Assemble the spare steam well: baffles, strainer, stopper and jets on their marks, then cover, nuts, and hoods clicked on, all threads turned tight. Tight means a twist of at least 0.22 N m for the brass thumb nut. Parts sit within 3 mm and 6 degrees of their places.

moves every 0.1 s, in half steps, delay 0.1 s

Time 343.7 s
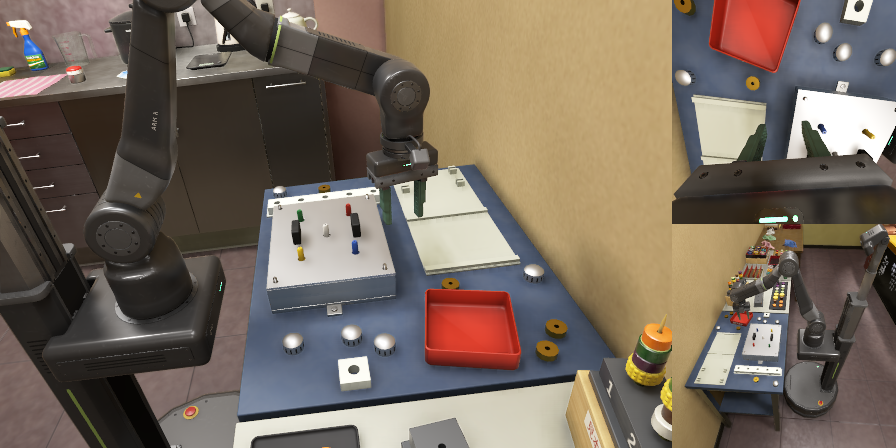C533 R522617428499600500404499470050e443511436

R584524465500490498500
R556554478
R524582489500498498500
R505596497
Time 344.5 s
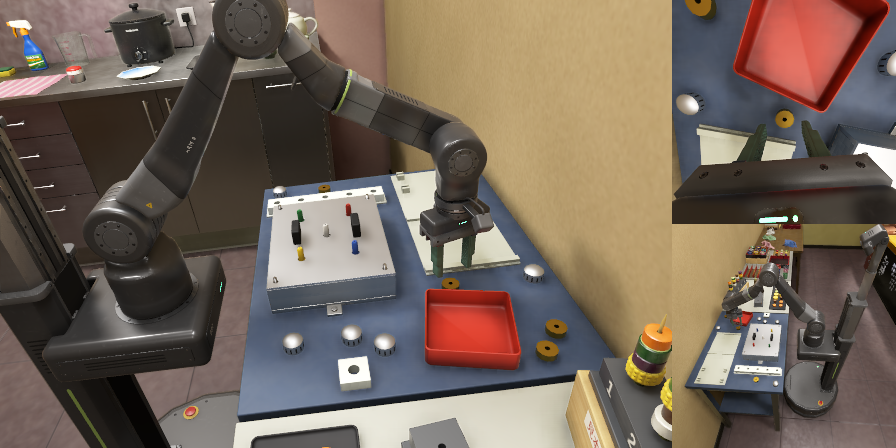C533 R540643420500600500407500464050e467528433

R498508500
R498500500
hold
hold
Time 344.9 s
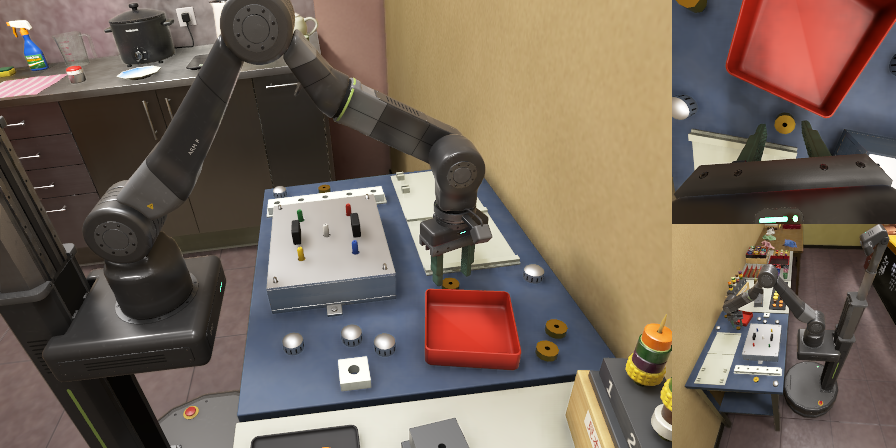C533 R540646420500600500407500464050e469530433

hold
hold
hold
R496496501
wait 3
R498514500
R498528502
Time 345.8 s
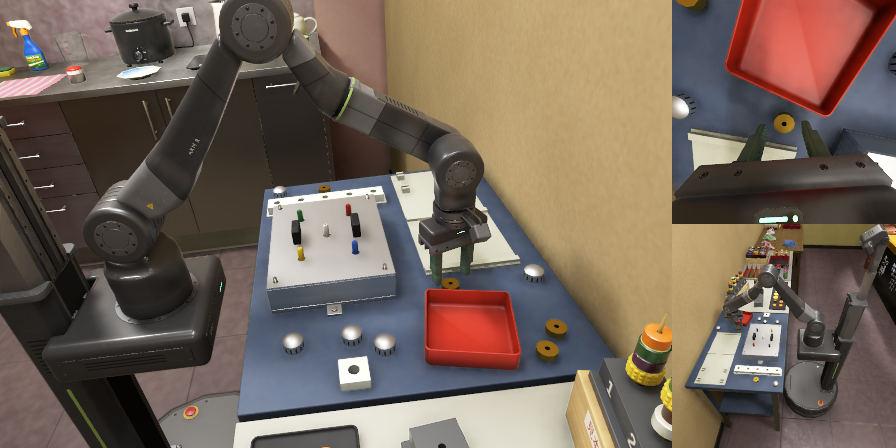C533 R540646421500600500407500464050e469529433

R498532502
R498524502500500500460
R498514500500500500460
R498506500500500500460
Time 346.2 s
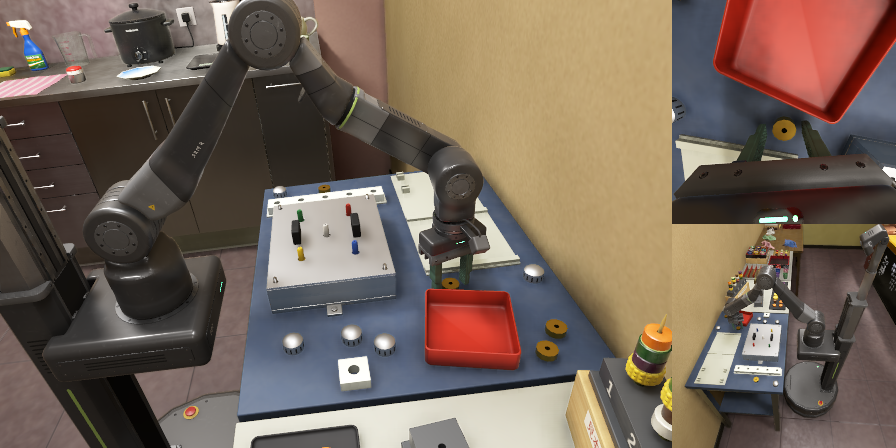C533 R540652421500600500407500464050e471532434

R498500500500500500463
hold
R498500500
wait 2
R498482500
R496460499
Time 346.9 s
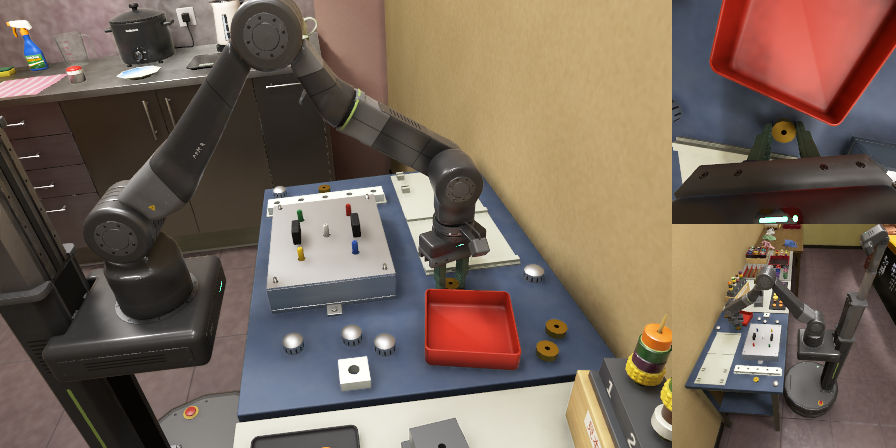C533 R540653421500600500407500463032e472533434

R494428501500498500500
R486408500500494500500
R464412501500486500500
R437432501500476500500
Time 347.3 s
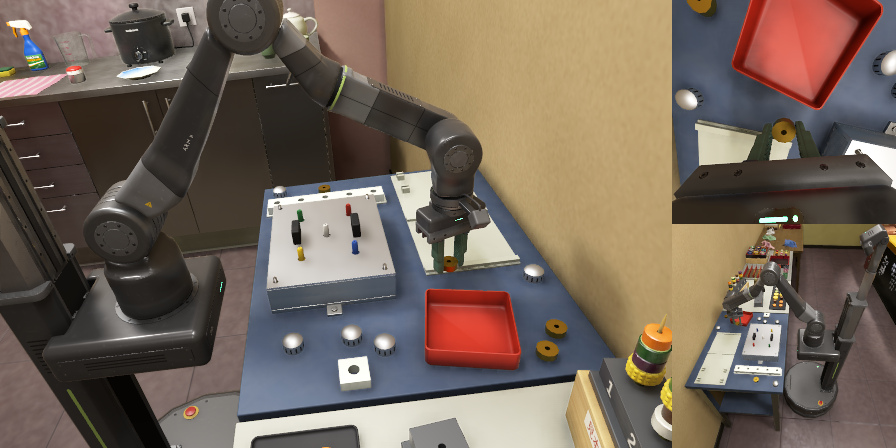C533 R538637421500600500408500460032e465526433

R419462503500470500500
R411486501500466500500
R413498502500466500500
R421500501500470500500
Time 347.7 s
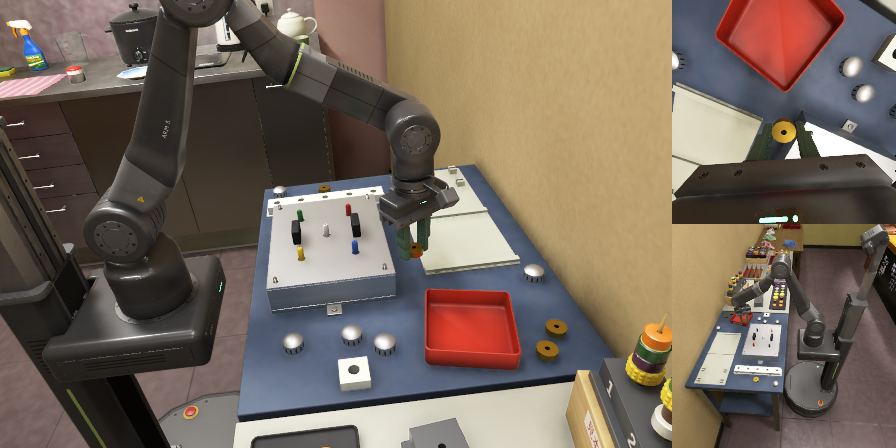C533 R521630421500600500420501440032e450515433

R439500499500478500500
R462498501500486500500
R482500501
R494500501500498502500
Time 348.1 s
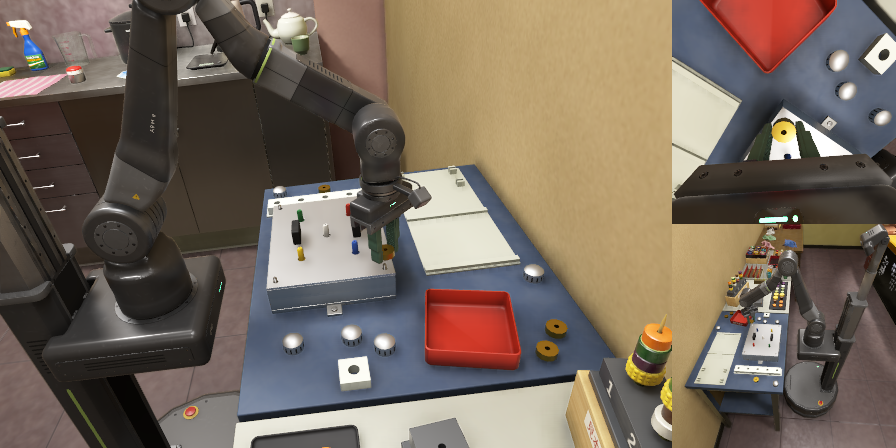C533 R510631421501600500429501429032e442510433

R498500500
hold
hold
R498510500
R498522500
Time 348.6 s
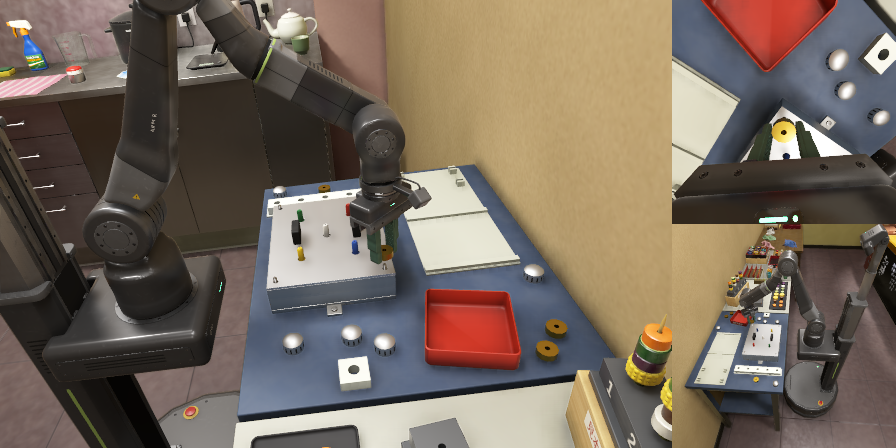C533 R509631421500600500429500429032e442510433

R498526500
R498520500
R498512500
hold
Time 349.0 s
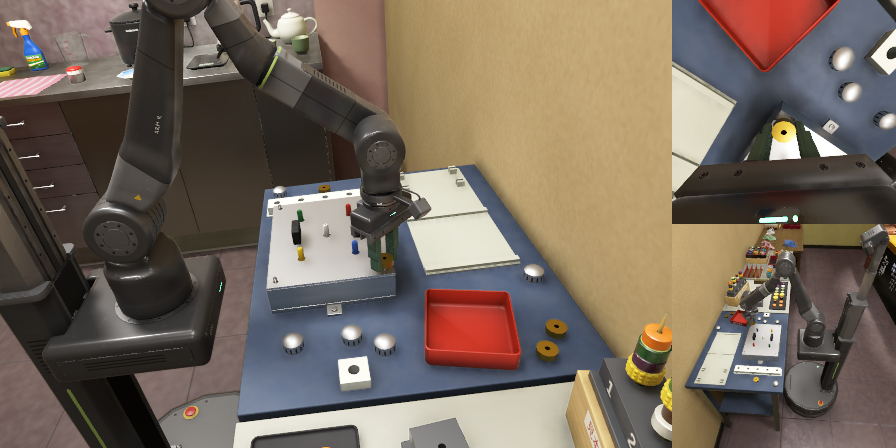C533 R509636421500600500429500429032e445512433

hold
R500504500500544498500
R500504500500590500500
R500504500500608500500
